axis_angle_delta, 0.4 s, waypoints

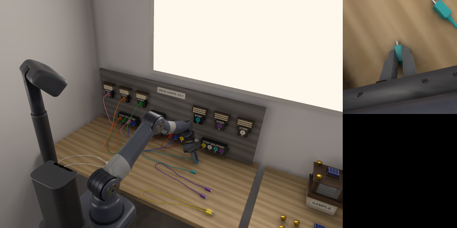R 633 -222 15, -16 -44 -88, -94 34 0, 12. Base. Camera -566 -613 1037, 79 38 -49, 45 -89 4

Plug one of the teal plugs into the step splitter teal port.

position: 0.1 -0.1 1.2; rotation: 0.45 -0.50 0.74 0.7; gripper: 0.0
base: 0.0 0.0 0.0
